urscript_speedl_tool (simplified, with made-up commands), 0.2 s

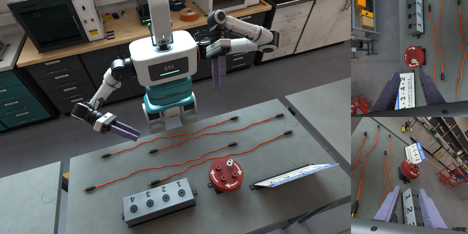R -235 706 504, 88 40 -26, 1 -56 -83, 44. L 133 562 642, 0 72 -69, -32 66 68, 44. Base. Camera 951, -7 76 65, 100 9 0

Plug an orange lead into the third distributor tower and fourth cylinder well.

right: speedl(in_tool([-0.064, 0.034, 0.138, 0.22, -0.49, -0.41]), a=5)
right: rq_move(168)
left: speedl(in_tool([-0.203, 0.002, 0.117, 0.08, -1.01, 0.28]), a=5)
left: rq_move(167)
set_base([0.000, 0.000, 0.00])
